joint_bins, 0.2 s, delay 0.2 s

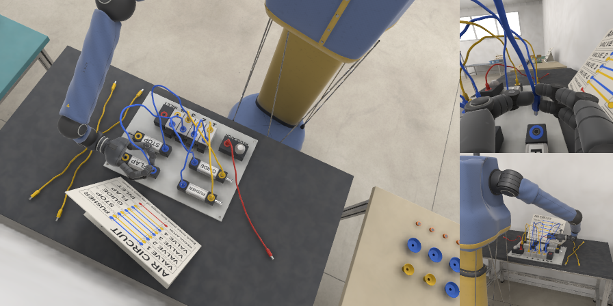R joints 58 37 -87 50 -63 77 95, 781 -211 124, -19 98 -7, 97 18 -14, 3, tips 0 -15 157, 15 6 161, -15 15 160. Torso joints 922. Base. Camera 951 110 1251, -32 -10 -94, -56 82 10

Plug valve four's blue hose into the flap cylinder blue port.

128 128 127 128 128 128 128 0 128 128 128 128 128 128 128 128 128 128 128 128 128
